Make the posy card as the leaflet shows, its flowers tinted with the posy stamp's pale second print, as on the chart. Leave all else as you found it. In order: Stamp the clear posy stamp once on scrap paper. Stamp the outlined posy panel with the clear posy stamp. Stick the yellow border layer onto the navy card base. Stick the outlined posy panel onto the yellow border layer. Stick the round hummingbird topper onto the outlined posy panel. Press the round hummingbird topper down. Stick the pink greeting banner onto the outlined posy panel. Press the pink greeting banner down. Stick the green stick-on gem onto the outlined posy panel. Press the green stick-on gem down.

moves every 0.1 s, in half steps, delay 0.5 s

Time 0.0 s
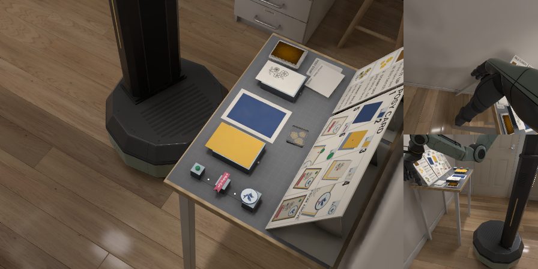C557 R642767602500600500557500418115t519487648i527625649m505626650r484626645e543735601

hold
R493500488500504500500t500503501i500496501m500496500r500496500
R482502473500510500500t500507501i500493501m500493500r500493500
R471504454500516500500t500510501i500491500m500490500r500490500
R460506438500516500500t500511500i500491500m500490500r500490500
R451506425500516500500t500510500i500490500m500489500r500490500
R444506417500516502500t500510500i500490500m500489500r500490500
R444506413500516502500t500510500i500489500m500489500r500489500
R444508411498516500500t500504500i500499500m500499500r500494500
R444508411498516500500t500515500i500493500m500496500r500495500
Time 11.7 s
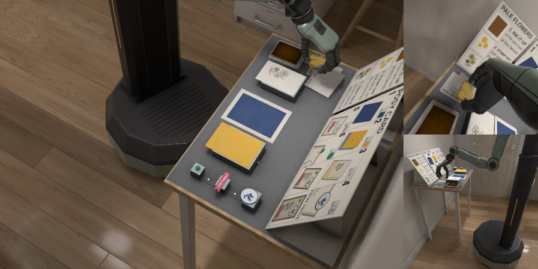C557 R590797512499600501585501447051t519521649i527591650m505591650r484584645e491762570

R498520502
R500512500
R500510502
hold
hold
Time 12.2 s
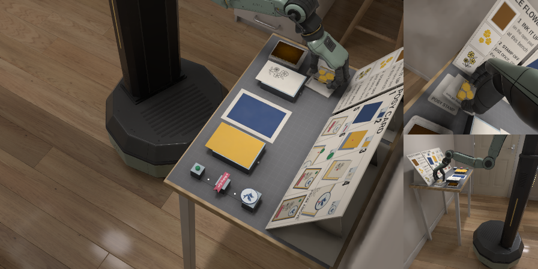C557 R596805506499600501585501447051t519521649i527591650m505591650r484584645e498760565

R500496500
R498482500
R500462500
R494450502
R468454502
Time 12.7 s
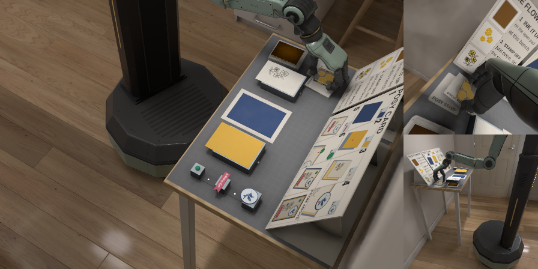C557 R596807506500600500585500447051t519521649i527590650m505591650r484584645e497760565

R438470502
R420488505
R412498506
R412504504
R418506503
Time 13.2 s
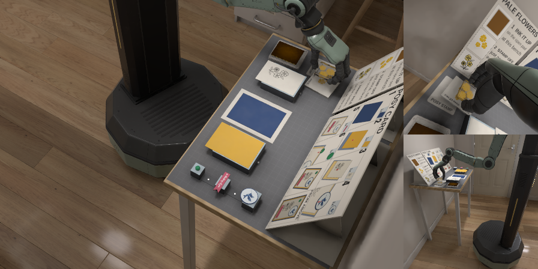C557 R595799506500600500585500447051t519521649i527591650m505591650r484584645e497760565

R430506505
R444504504
R458502503
R468502500
R484502501
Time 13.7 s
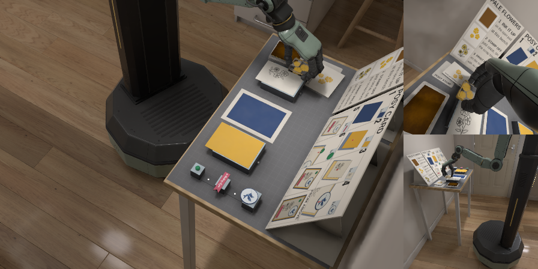C557 R573797507501600500585500447051t519521649i527591650m505591650r484584645e484763572

R496500500
hold
R500500500
hold
R500506500500498500500
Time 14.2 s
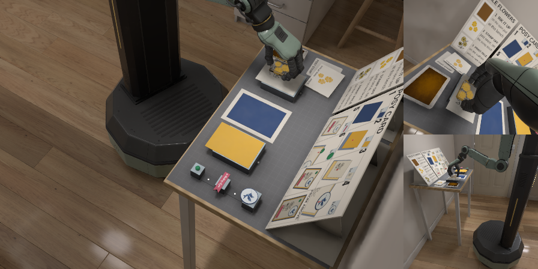C557 R561797507500600500585500447051t519521649i527591650m505591650r484584645e476763579

R500514500
R500516500
R500512500
R500512500
R498512500
R500510500
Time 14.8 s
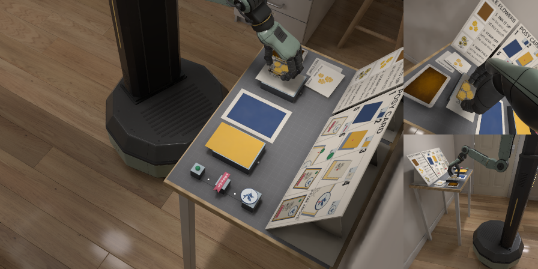C557 R560797507500600500585500447051t519521649i527591650m505591650r484584645e475763579

R500510500
hold
hold
R500496500
R500484498
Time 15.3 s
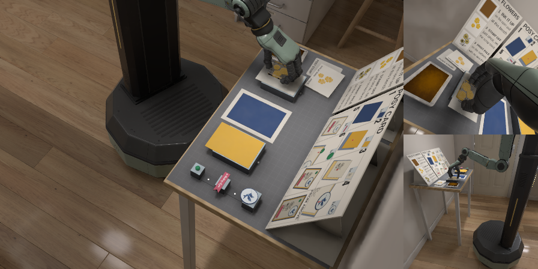C557 R560801507500600500585500448051t519521649i527591650m505591650r484584645e475763580

R502476494
R499478492t503529494
R501486482
R504492472
R508498465500506500500
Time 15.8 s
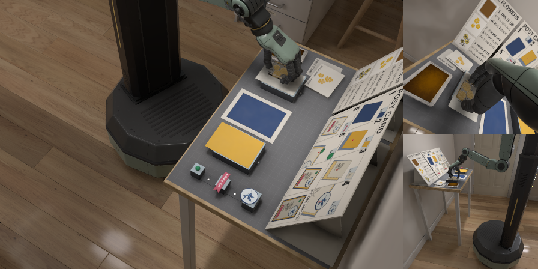C557 R560801507500600500585500448051t519521649i527591650m505591650r484584645e475763580

R507500461500516500500
R505498458500526500500
R505498456500532500500
R507498455498536500500
R507500455498536500500
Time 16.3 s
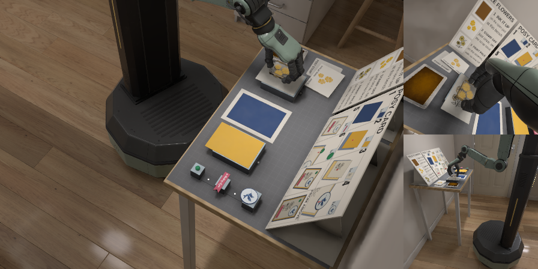C557 R561797503500600500585500448051t519521649i527591650m505591650r484584645e478763577

R509500453498536500500
R507500455498538500500
R507498455498538500500
R507498455500536500500
R507498455500536500500
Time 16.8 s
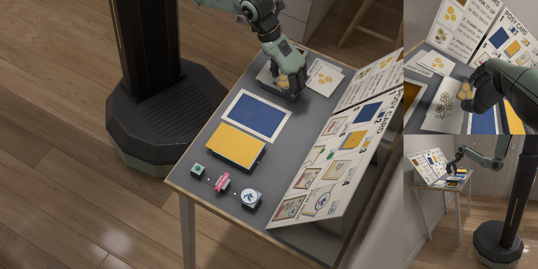C557 R562797493500600501572501431051t519521649i527591650m505591650r484584645e483763571

R507500453498536500500
R507500453498536500500
R507498455500536502500
R507498455500536502500
R507500455498536500500
